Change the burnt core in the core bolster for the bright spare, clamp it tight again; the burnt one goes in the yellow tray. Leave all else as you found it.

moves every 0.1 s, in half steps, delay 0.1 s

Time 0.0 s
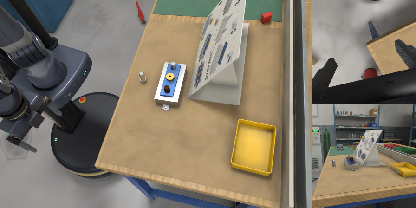C559 R399651320500600500543500590110e361569392

hold
B503497504
B512488513
B523478524
B533469533
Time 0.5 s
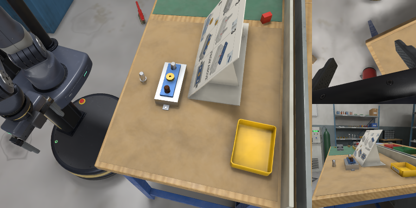C559 R405651316501600500539500592110e364569386

B539464539
B540463541
R500500500 B537466538
B529473531
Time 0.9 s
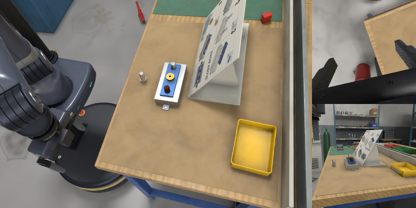C559 R428651302500600500527500596110e377569368

B519482521
B508492509
hold
hold
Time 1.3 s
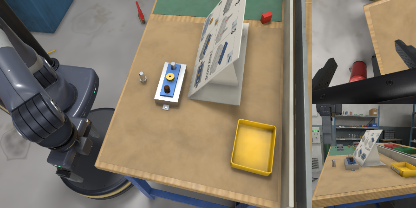C559 R432651300500600500524500597110e381569364

hold
hold
R513508520500518500460
R531516546500536500460
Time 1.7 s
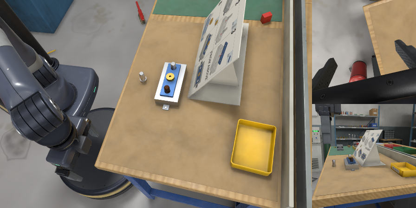C559 R434652303500600500533500594106e381569364

R547524571500556500460
R558530587500570500460
R563534594500574500460
R565534596500578500463
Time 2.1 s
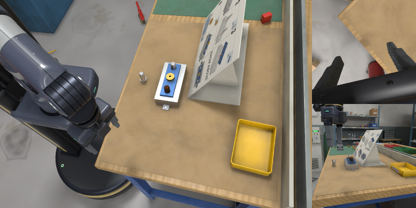C559 R447659323500600500576501565070e383569368

R565534596500578498500
R565534596500578498500
R565534594500578498500
R565534594500576498500
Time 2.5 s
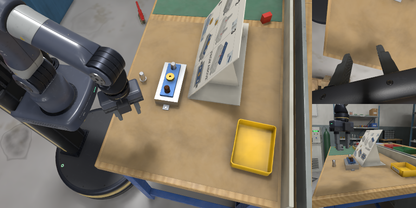C559 R459666341500600499598501518046e389570371

R563534594502576498500
R563534594502578498500
R565534594500578498500
R565534594500576498500
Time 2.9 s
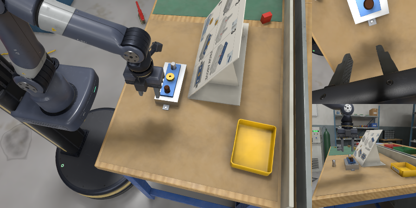C559 R475675365500600499589500454046e401573374

R567534595500578498500
R562532590500574498500
R549526571500558498500
R533516546502540498500
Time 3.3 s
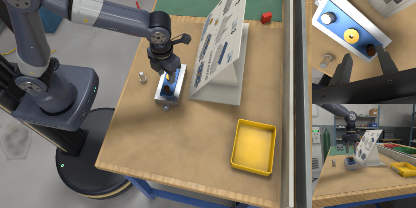C559 R486681382500600499560500420046e413579380

R516508523502522498500
hold
R498498500
hold
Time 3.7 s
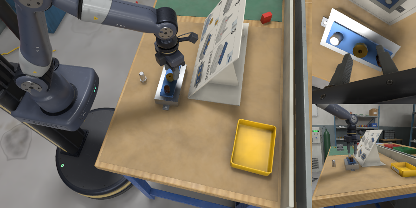C559 R488682385500600500552500414046e415580381

hold
hold
R498498498
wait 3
R489516504500502500500
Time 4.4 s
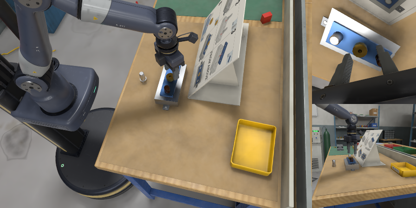C559 R488682385500600500552500415046e415580381

R482534511500504500500
R486540510
R495536503
R498526500
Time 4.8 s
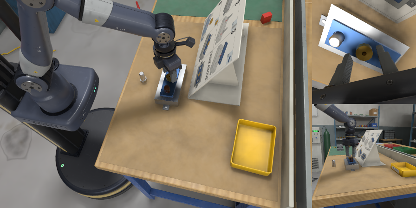C559 R486691387500600500550500414046e417581382

R498512498
hold
hold
R498498500500500500460
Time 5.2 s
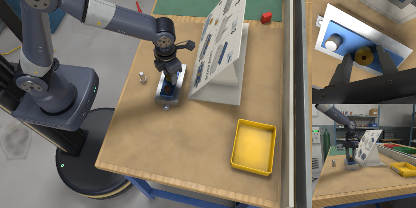C559 R486692386500600500551500414045e418582382

R498498500500500500460
R498500500500500500460
hold
hold
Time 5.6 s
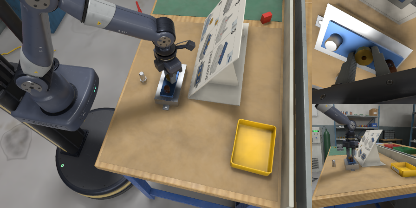C559 R486691386500600500551500414030e418582382

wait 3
R498498500500452500500
R498498500500404500500
R498498500500384500500
R498498500500384500500
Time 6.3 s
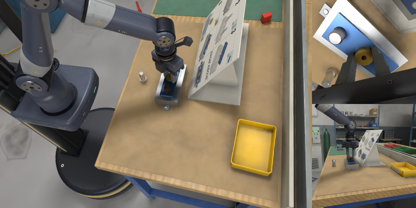C559 R486691386500600500584500446030e418582382

R498498500500386500500
R498498500500384500500
R498498500500386502500
R498498500500384502500
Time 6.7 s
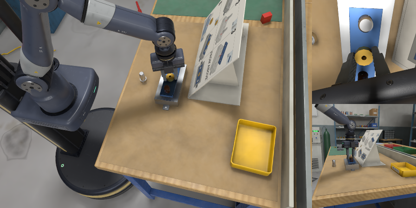C559 R486691386500600500595500530030e418582382

R498498500500386502500
R498498500500384502500
R498498500500386502500
R498498500500384502500
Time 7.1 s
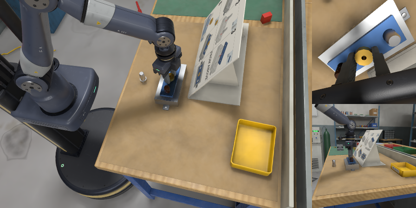C559 R486691386501600500538500592030e418582382

R498498500500386502500
R498498500500384502500
R498498498500384502500
R498498498500384502500
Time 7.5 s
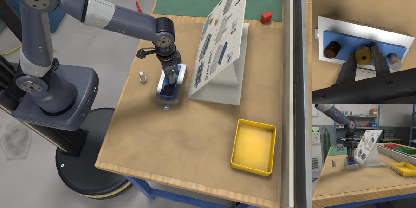C559 R486691386500600500454500589030e418582382

R498498498500384500500
R498498498500386500500
R498498498500382500500
R498498498500382500500
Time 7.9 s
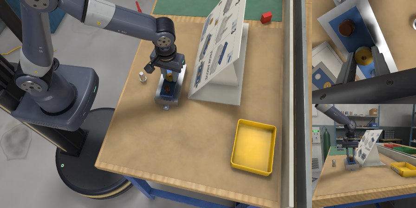C559 R486691386500600500402500521030e418582382

R498498498500386500500
R498498498500384500500
R498498498500386500500
R498498498500388502500
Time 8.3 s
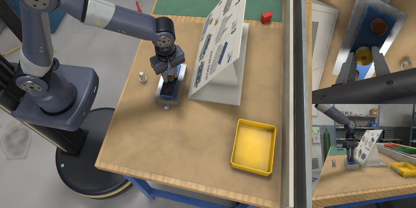C559 R486691386500600500421500439030e418582382

R498498498500408502500
R498498498500436500510
R498498498500466500509
hold
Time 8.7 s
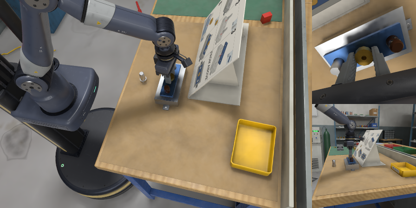C559 R486691386500600500470500405037e418582382

hold
hold
hold
R498500500500550500500
R498500500500600500500
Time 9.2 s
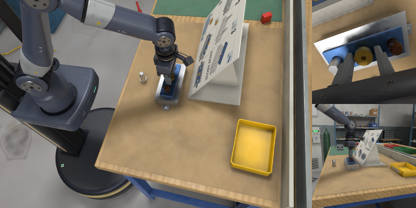C559 R486691386500600500448500415039e418582382

R498498500500616500500
R498498500500618500500
R498498498500618500500
R498500498500620500500
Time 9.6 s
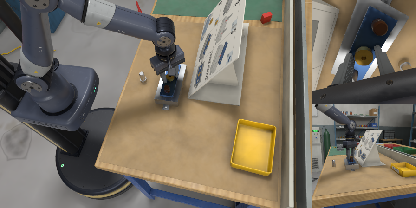C559 R486691386500600500401500488039e418582382

R498498500498618500500
R498498500498618500500
R500498500500620500500
R498500498500618500500
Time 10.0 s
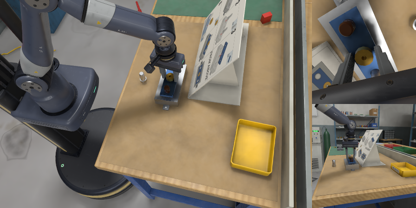C559 R486691386500600500421500561039e418582382

R498500498500616500500
R498498500500618500500
R498498500500618500500
R498498500500618498500
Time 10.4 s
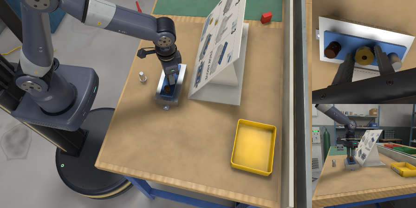C559 R486691386500600500510500599039e418582382

R498498500500616498500
R498498500500616500500
R498500498500616500500
R498500498500618500500
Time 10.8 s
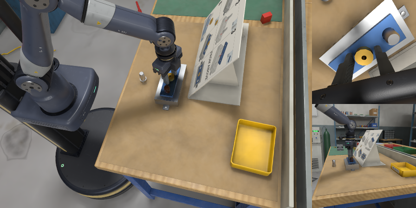C559 R486691386500600500577500564039e418582382

R498498500500618500500
R498498500500618500500
R498498500498616500500
R498498498498616500500
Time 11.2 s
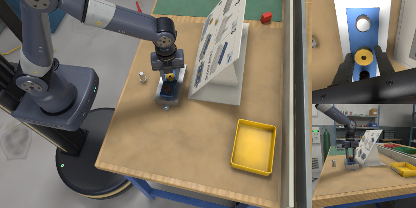C559 R486691386500600500598500479039e418582382

R498500500500616500500
R498500500500614498500
R498498500500592498500
R498498498500562500461
